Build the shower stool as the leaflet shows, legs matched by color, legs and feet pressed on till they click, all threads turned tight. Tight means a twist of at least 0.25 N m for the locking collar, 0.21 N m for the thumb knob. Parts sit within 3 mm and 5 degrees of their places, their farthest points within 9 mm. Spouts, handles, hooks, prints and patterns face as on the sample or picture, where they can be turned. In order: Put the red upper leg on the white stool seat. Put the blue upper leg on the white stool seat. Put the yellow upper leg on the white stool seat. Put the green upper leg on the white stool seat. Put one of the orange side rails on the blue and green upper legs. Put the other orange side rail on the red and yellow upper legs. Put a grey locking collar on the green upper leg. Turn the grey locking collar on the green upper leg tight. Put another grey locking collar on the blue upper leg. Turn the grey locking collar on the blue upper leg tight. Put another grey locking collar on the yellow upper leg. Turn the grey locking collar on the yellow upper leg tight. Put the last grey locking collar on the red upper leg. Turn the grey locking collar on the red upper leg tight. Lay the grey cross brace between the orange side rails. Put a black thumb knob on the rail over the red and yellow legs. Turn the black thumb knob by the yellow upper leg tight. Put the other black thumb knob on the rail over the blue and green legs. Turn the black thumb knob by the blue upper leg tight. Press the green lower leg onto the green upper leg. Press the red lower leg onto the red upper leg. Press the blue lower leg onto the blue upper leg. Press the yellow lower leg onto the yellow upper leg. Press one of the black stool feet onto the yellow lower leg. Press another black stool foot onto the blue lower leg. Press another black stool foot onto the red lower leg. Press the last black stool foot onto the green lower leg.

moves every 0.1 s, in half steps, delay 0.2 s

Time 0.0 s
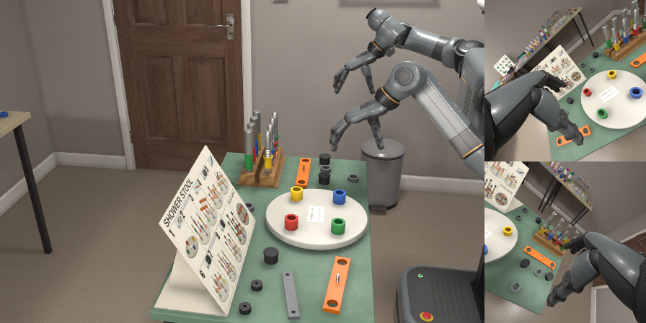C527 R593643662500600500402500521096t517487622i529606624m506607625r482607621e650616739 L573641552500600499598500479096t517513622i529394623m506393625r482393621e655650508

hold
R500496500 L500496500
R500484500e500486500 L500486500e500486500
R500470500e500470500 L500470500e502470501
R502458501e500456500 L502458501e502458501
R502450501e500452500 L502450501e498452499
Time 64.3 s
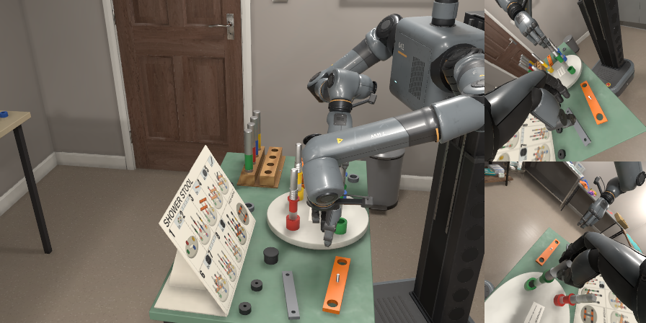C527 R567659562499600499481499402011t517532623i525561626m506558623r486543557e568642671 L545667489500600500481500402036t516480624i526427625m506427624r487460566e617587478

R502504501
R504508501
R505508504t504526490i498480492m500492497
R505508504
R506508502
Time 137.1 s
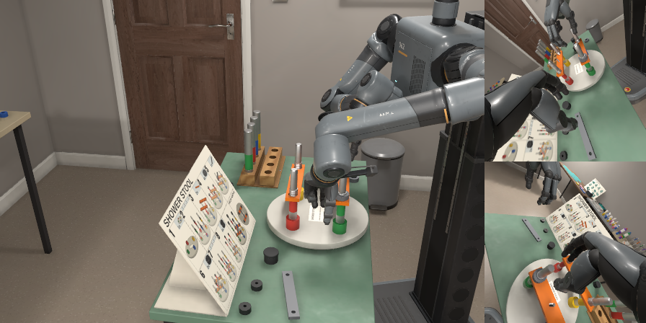C527 R565659568499600499409498458049t516514623i527580624m506580625r487541566e577653660 L544661508500600499509499400054t517489624i527418625m506418624r487460567e623578478

R448506595500490500500e524474614 L493500611502524501500e447506515
R449506593500488500500 L498500608500524500500e444504519
R451504594502488501500e553478594 L505500608500524500500e446508521
R454504595502488501500e599528547 L510500610502524501500e445510523
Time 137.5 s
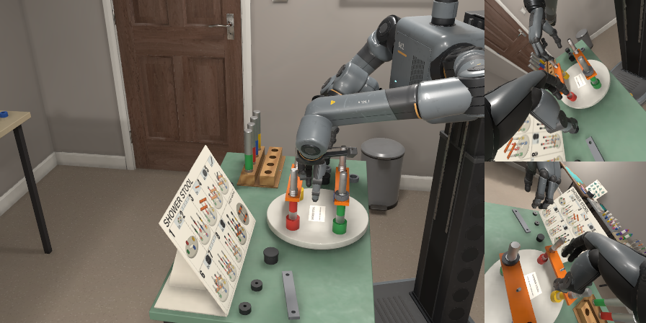C527 R553660589499600499412499452049t516514623i527580624m506580625r487540567e581649684 L542661533500600499492499400054t517489624i527418625m506418624r487460567e613580480

R460506597500488500500e631570494 L515500609502524501500e443510529
R465508602501488498500e628568472 L519502608500524500500e440510532
R469508603502488499500e599544472 L522500605500524500500e441510536
R472508606502488501500e571516494 L526500606502524501500e442510541
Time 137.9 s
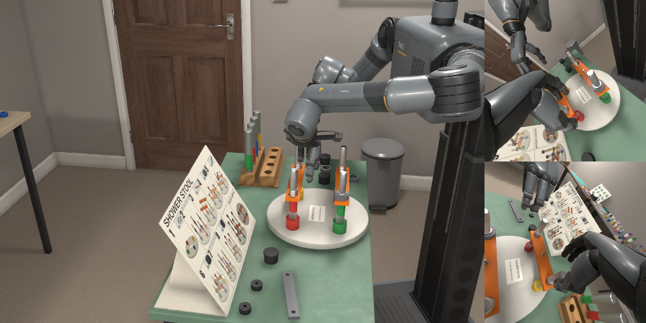C527 R543661609499600499418499443049t516514623i527580624m506580625r487540567e601654695 L544661557500600499474499403054t517489624i527418625m506418624r487460567e600582486

R478508606502490501500e552494522 L531502605502524501500e444508546
R484506608502490501500e542484534 L537502605500524500500e443508550
R488504607502488501500 L544500603500524500500e446510555
R495504607500488500500 L549500599502524501500e448510560
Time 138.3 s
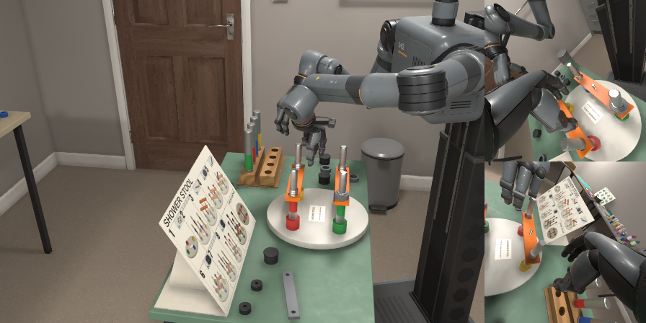C527 R537663632500600499423499436049t516514623i527580624m506580625r487540567e618658695 L549662580500600500457500410054t517489624i527418625m506418624r487460567e587584495

R499504606500488500500 L552500595502524501500e451508565
R503506606502488501500 L556502592502522501500e457506564
R510506605502488499500 L561500590502522501500e460504569
R514504605501488498500 L564500586500524500500
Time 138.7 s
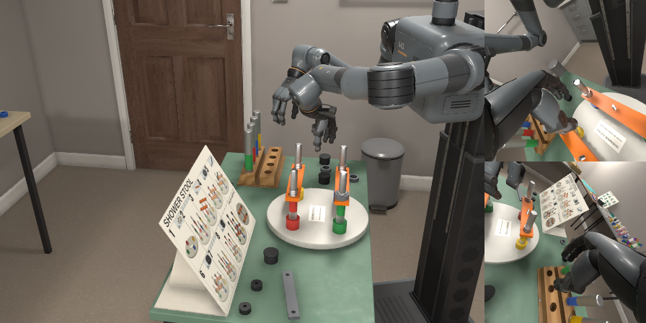C527 R535664656500600499429499429049t516514623i527580624m506580625r487540567e627654701 L560662602500600499441499419054t517489624i527418625m506418624r487460567e575586508

R521504603500488500500 L566502587500524500500
R527506604500488500500 L570508586502524499500
R529506605501488498500 L571518582502524501500e478514587
R530504601502488499500 L567532577500524500500e482518595
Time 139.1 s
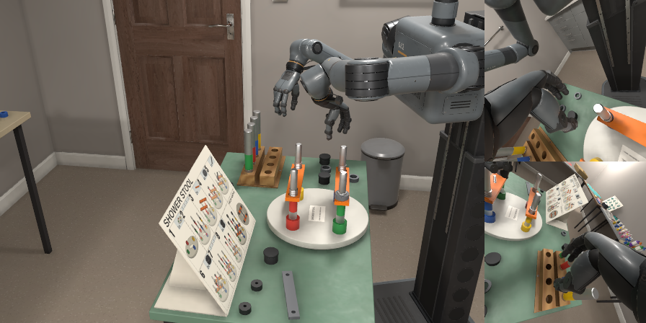C527 R538665678499600499436499423049t516514623i527580624m506580625r487540567e633650705 L573662622500600499427499431054t517489624i527418625m506418624r487460567e567588525

R530504601502490499500 L561552569500524500500e490536593
R532506600501492498500 L553570560502524501500e499550585
R530506593500492500500 L544584549502524501500e507558581
R525504583 L533594537502522501500e513560567
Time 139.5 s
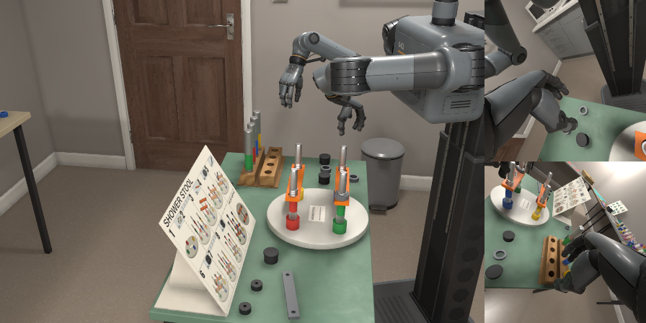C527 R544666701500600500443500418049t516514623i527580624m506580625r487540567e637646709 L587669639500600499416499446054t517489624i527418625m506418624r487460567e563593545

R520504565501498498500 L523600526502520501500e519562556
R513502546 L518602518502516501500e525576541
R508500523 L511600512502512501500e533596521
R503500505502500501500 L506590506502508501500e542604507
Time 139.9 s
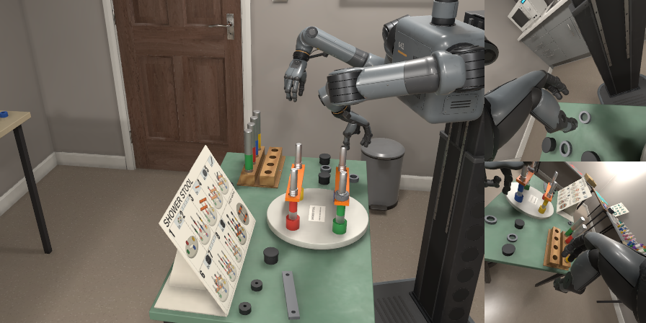C527 R550667719500600499446499416049t516514623i527580624m506580625r487540567e639643711 L595690648500600500408500461054t517489624i527418625m506418624r487460567e565606561

L506570502e539584497
L504550499499502502500e531556501
L500526500e516528501
R502500501
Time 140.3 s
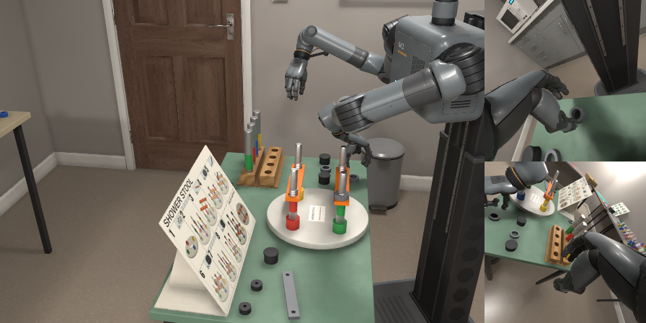C527 R551668723500600500447500415049t516514623i527580624m506580625r487540567e639643712 L597709650501600500406501467054t517489624i527418625m506418624r487460567e573627564

hold
hold
hold
hold
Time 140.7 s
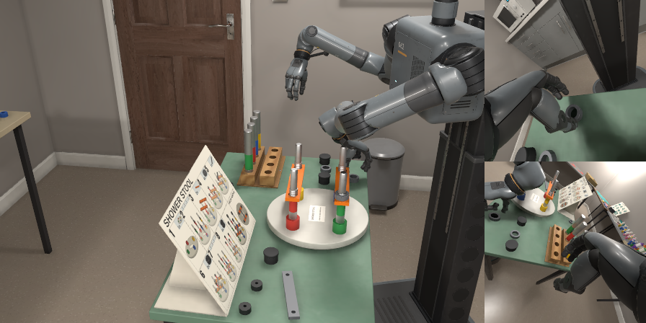C527 R551668723500600500447500415049t516514623i527580624m506580625r487540567e639643712 L597713650500600500406500467054t517489624i527418625m506418624r487460567e576630564

L493508502
L487518502501500498500e513518504
L491524501e518526503
L498526501e518526503
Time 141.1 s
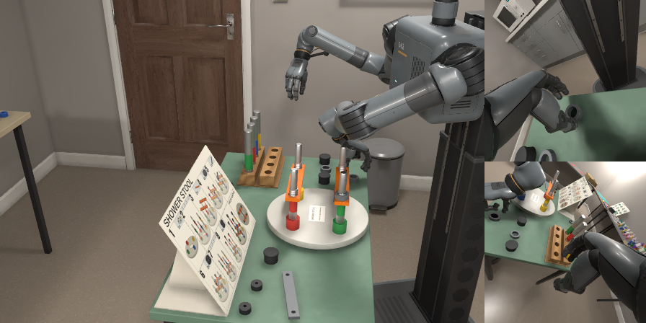C527 R551668722500600500447500415049t516514623i527580624m506580625r487540567e639643712 L596713650500600500406500467054t517489624i527418625m506418624r487460567e576630565

L500524500e518524503
L500520500e516520503
L500512500e510510501
hold
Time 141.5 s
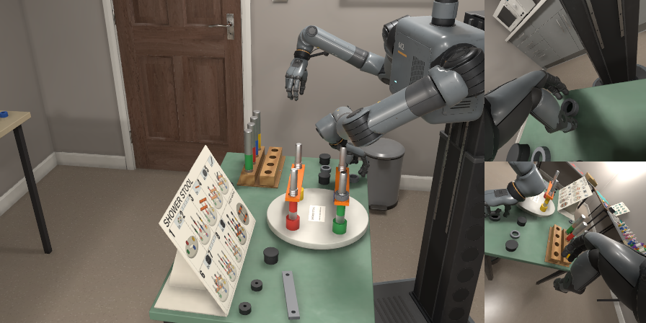C527 R551668722500600500447500415049t516514623i527580624m506580625r487540567e639643712 L595719650501600500406501467054t517489624i527418625m506418624r487460567e580636565

hold
R500500500
R498500499 Lt500497500i500503500m500503500
Lt500491500i499508500m500508500
Lt500488500i499512500m500512500
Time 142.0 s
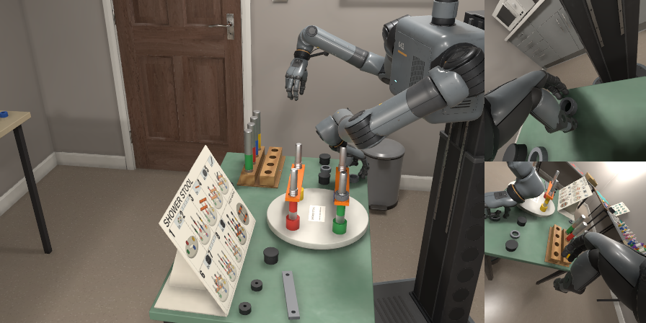C527 R551668723500600500447500415049t516514623i527580624m506580625r487540567e639643712 L595720651501600500406501467054t517489624i527418625m506418624r487460567e581637566

Lt500489500i499512500m500512500
Lt500497500i500502500m500502500
Lt502483496i499507498m500507497r500500498
Lt504466488i499515495m500514494r500500497
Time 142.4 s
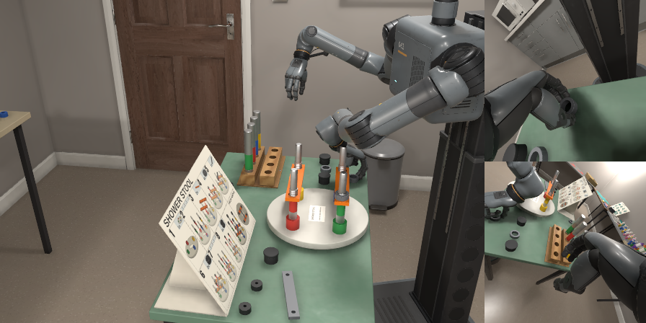C527 R551668722500600500447500415049t516514623i527580624m506580625r487540567e638643712 L595720651501600500406501467033t517479624i526429625m506429625r487460567e581637566

R502500501 Lt505458482i498522493m500520492r500500497
L500496500r500500497
L502478501t505459481i498525492m500522491r500500497e497502489
L500454500t505461483i498524493m500521492r500500497e491496483
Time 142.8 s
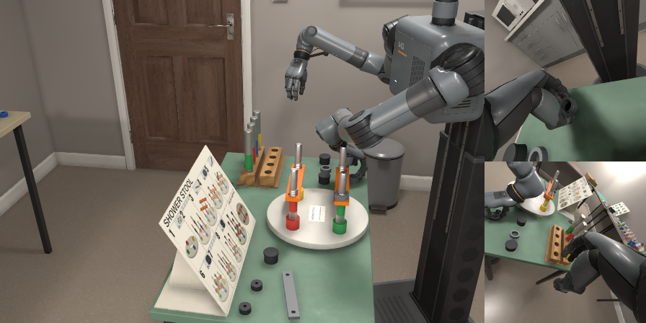C527 R551668723500600500447500415049t516514623i527580624m506580625r487540567e639643712 L595720650501600500406501467029t517475623i526429624m506429624r487460564e581637566

L501430498500496500500t505465486i498522494m500519493r500500497
L499414496500492500500t505468488i498520495m500518494r500500497
R499498498 L497406491500484500500t505471490i499517495m500515495
L494400486500476500500t504475492i499515496m500513496r500499498
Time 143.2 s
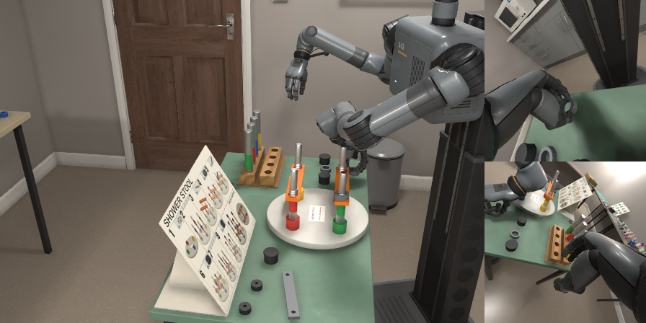C527 R551668723500600500447500415049t516514623i527580624m506580625r487540567e639643712 L595711650500600500406500466029t515475623i526429625m506430624r487460560e579636562

L491402476500474500500t504478493i499513496m500512496
L487406467501472498500t503480494m500511496r500499499
L482412455499472498500i499513497r500499499
R500500500 L476416447498472499500t502478494r500499499e497482422
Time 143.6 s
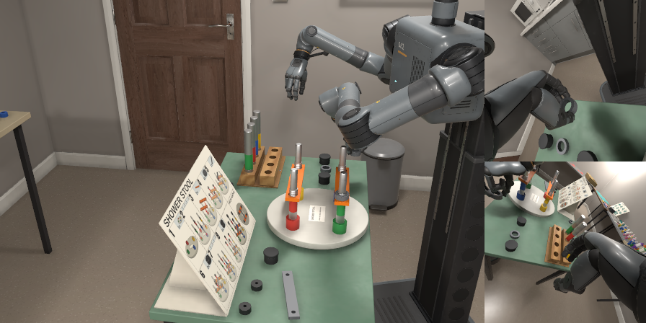C527 R551668722500600500447500415049t516514623i527580624m506580625r487540567e639643712 L594690647499600500412500452030t516476623i526429625m506430624r487459558e573630551

L471426437500472500500t503473492i499515496m500513496r500499499e505484414
L470436428501472498500t503471490i499516495m500514495
L467444423499472498500
L466448421498472499500t504471491i499516496
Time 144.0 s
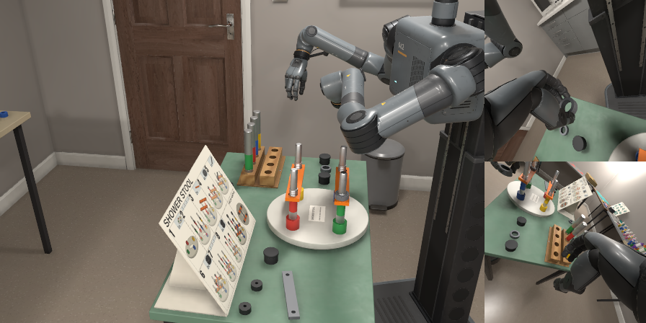C527 R551668723500600500447500415049t516514623i527580624m506580625r487540567e638643712 L589671636499600501425500434030t517476623i526429625m506430624r486458556e572625533

R502500501 L466452421498472499500
L467458423499476498500
L468470427500482500500
L471486439500488500500t503473492i499515496m500513496
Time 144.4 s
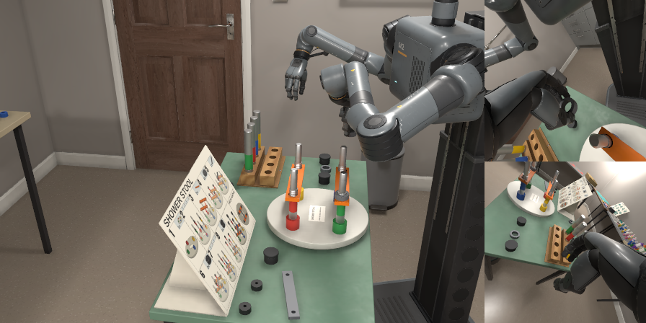C527 R551668722500600500447500415049t516514623i527580624m506580625r487540567e638643712 L581660618499600500440500420030t516476623i526430625m506430624r486457556e578619513

L483508461498494499500
L493526483t503474492m500512496
L497522497
Lt503476493i499514497
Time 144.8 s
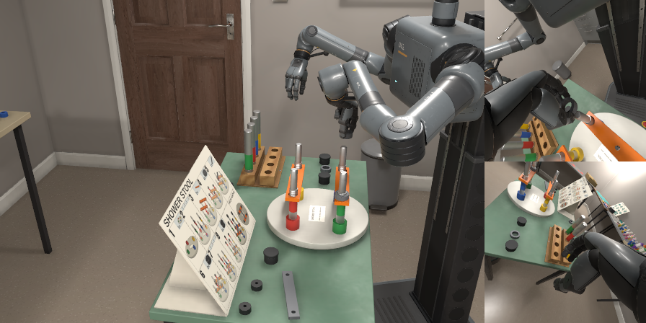C527 R551667722500600500447500415049t516514623i527580624m506580625r487540567e639643712 L576656605499600500449500414030t517476623i526430625m506430624r486457556e585616501

hold
Lm500511496
L500502500i499513496
L495508503t503477493
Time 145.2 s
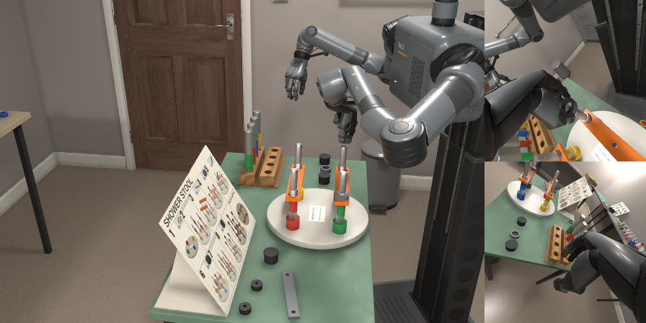C527 R551668723500600500447500415049t516514623i527580624m506580625r487540567e639643712 L575659605500600500449500414030t517476623i526430625m506430624r486457556e586617501

R498500499 L492518506
L494530505
L498542501t503474492i499515496m500512496
L498546499t503472491m500513495
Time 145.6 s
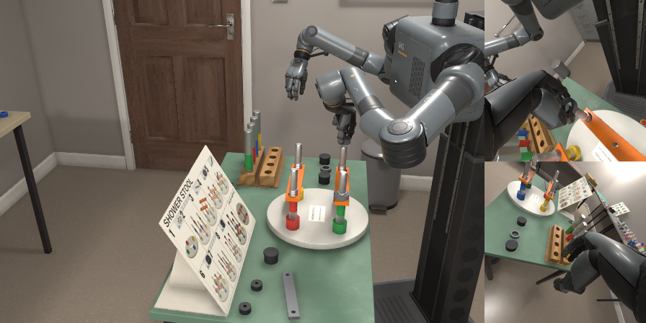C527 R551668722500600500447500415049t516514623i527580624m506580625r487540567e639643712 L575661605500600500449499414030t517476623i526430624m506430624r486457556e585618502

L501556496t503469490i499517496m500515495
L501564496t505466488i498519495m500517493
L501558502t505465487i499517495m500514494
R501502504 L500546506t504467488i499516496m500511496
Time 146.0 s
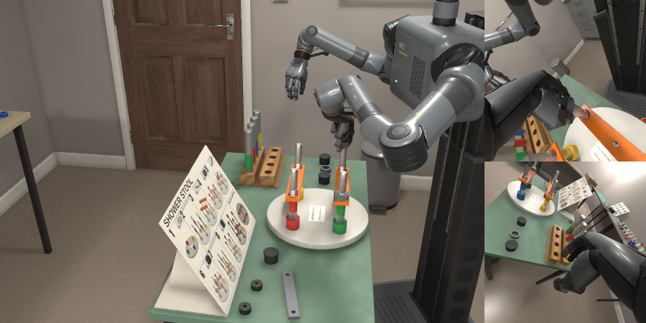C527 R551668722500600500447500415049t516514623i527580624m506580625r487540567e638643712 L574669605499600499449499414029t515477623i526431624m506432624r486457556e587621503

L498532506t503469490i499514497m500509497
L499526504t503471491i499513497m500508497
L499522504t502474492i499511497m500507498
Lt502477493i499510497m500506498
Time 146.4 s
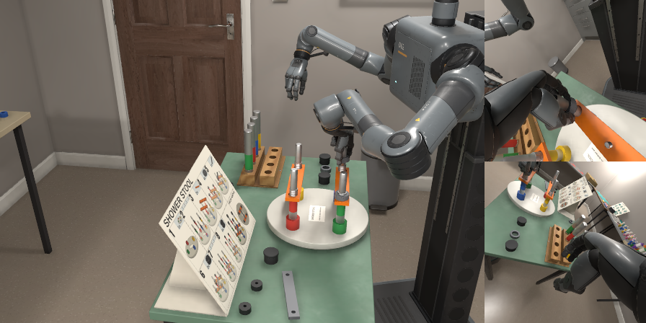C527 R551668722500600500447500415049t516514623i527580624m506580625r487540567e639643712 L574679605500600499449499414029t516477623i526431624m506433623r486457556e589625503

L501508504t502479494i499509498m500504499
Lt502480495
Lt502476494i499510498m500505499
L501502504500506500500t502473492i499511497m500506498
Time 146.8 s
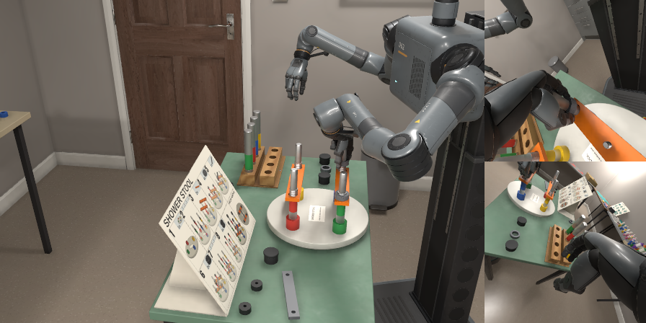C527 R551668722500600500447500415049t516514623i527580624m506580625r487540567e639643712 L574682605499600500449500414029t515478623i526431624m506433623r486457556e589627503

L499502502498530499500
L499500502498558499500t503472492i499512497m500507498
L499500504500582500500t504471491i499513497m500509498
R498500499 L501500502501598498500t504472491i499514496m500509497
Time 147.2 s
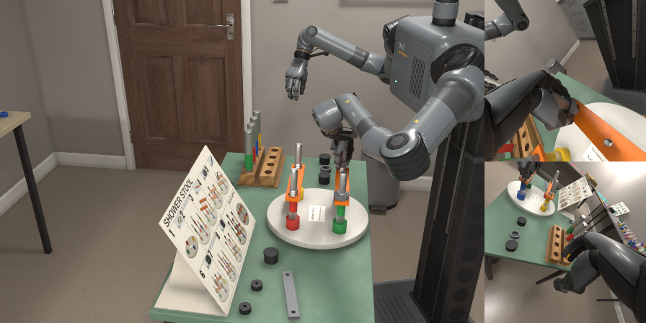C527 R551668722500600500447500415049t516514623i527580624m506580625r487540567e639643712 L574682605499600500441499419029t515477623i526430624m506432623r486457556e587626505

L502498501499604498500t503473491
L500498500498604499500t503475492i499514496m500509497
L500500500498604499500
L501500498498604499500
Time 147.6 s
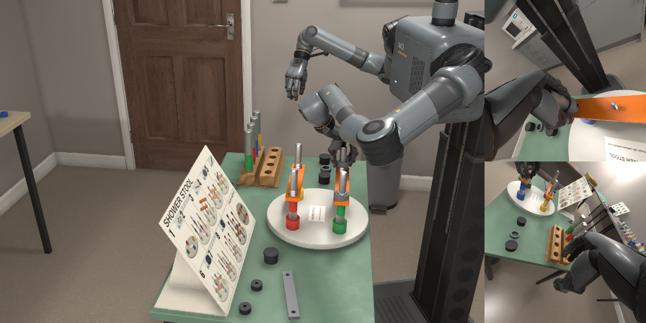C527 R551668722500600500446500416049t516514623i527580624m506580625r487540567e639643712 L574682605500600500403500474029t515476623i526429625m506431624r486457556e576624520

L499500498500604500500
L497500497500602500500
L497500497498590501500
L495500496498574501500
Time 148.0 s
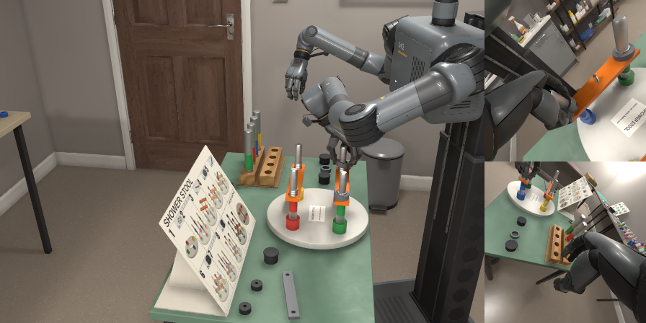C527 R551668722500600500446500416049t516514623i527580624m506580625r487540567e639643712 L575682605500600501413500550029t514475623i526429625m506431624r486457556e569620536

R498500499 L495500496499544502500
L495500496499514502500
hold
hold
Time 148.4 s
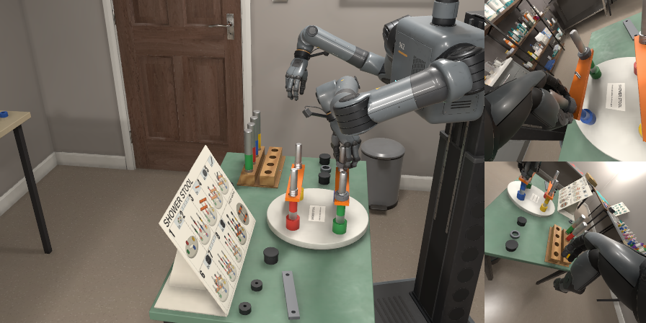C527 R551668723500600500447500416049t516514623i527580624m506580625r487540567e639643712 L575682605500600500451500587029t513475623i526429625m506430624r486457556e567617543

L496500499500500500500t504481495i499511497m500508498e498492501
L495498496500498500500t501494499i500504499m500503499e493482502
L495498496t500501500i500499500m500499500e493480502
L495496496499492502500t500501500m500499500e493476504
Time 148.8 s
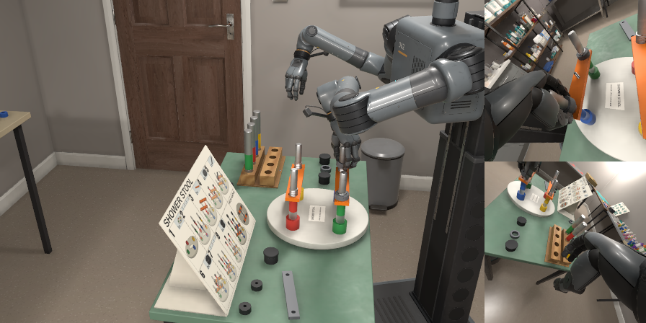C527 R551668723500600500447500415049t516514623i527580624m506580625r487540567e638643712 L575682605501600500452500588029t513475623i526429625m506430624r486457556e567616544

L496498499499468502500t501501500i500498500m500498500e487452500
L498498499499438502500t501501500i500498500m500498500e488446486
L500498500501412502500t501506500i501495500m500495500r500501502
L500498500502396501500t503506500m500494500r500501505e509506438
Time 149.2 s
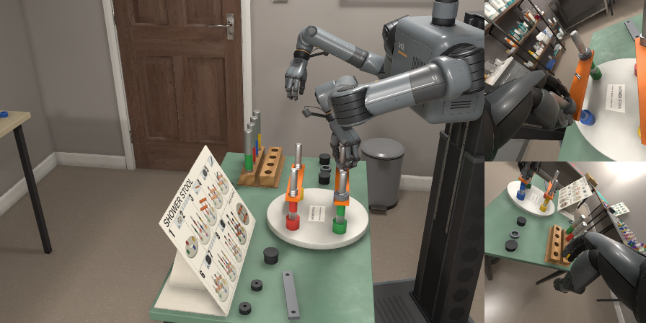C527 R551668722500600500447500415049t516514623i527580624m506580625r487540567e638643712 L574682605500600499444501583034t512478623i526428625m506428624r486457556e565610544

L500500500502390499500m500496500r500502506e518520420
L502500501501390498500t503501500m500499500r500502506
L502500501500392500500r500501505
L501498502500392500500t501500501r500500504
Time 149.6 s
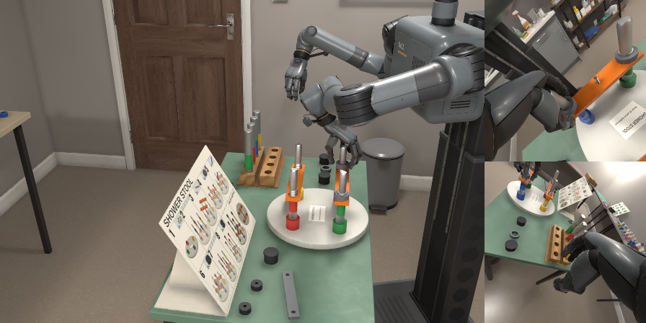C527 R550668722500600500447500415049t516514623i527580624m506580625r487540567e638643712 L574682605499600500403499526045t515484623i526423625m506422624r487459561e566609533

L501498502502390501500
L499500502502392501500
L500500500502392501500
L500500500502392501500
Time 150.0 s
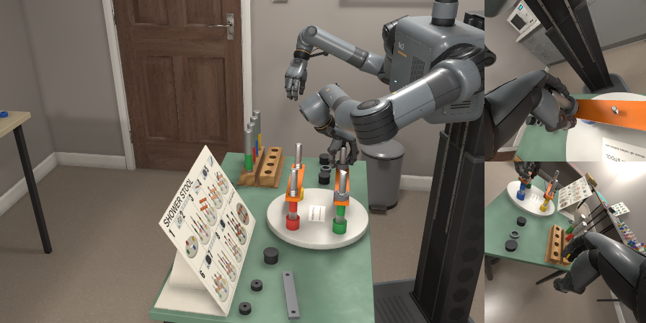C527 R550668723500600500447500415049t516514623i527580624m506580625r487540567e638643712 L574682605499600499414499448045t516484624i526423625m506422624r487460566e574611514

L501498502502398501500
L503496503504402499500
L503496503504410499500
L503496503502420501500
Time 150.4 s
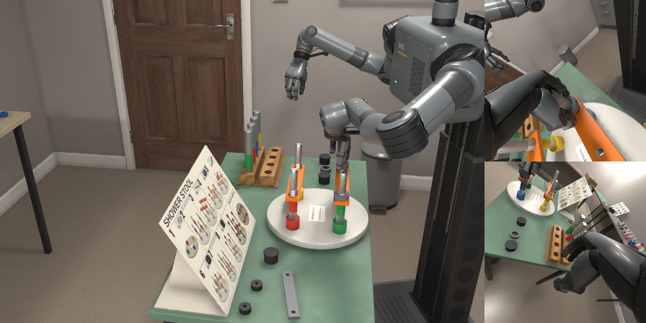C527 R551668722500600500447500415049t516514623i527580624m506580625r487540567e638643712 L574682605499600498476498403045t516484624i526423625m506422624r487460566e586613499

L501498502501448502500
L499498502501478502500
hold
hold
